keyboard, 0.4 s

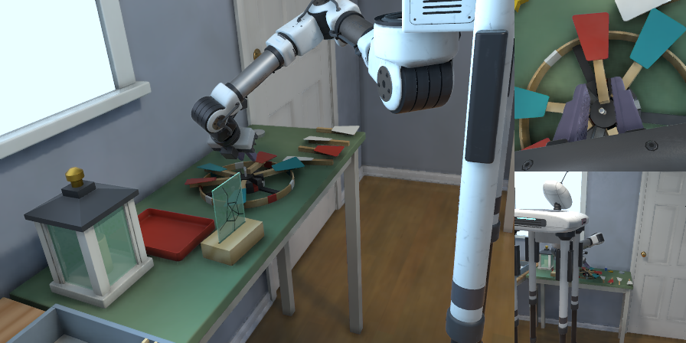R -79 482 1195, 28 73 63, 92 -1 -39, 24. Base. Camera 565, -4 40 91, 99 11 0

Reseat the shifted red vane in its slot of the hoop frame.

> d11 f30 w29 k1 j1
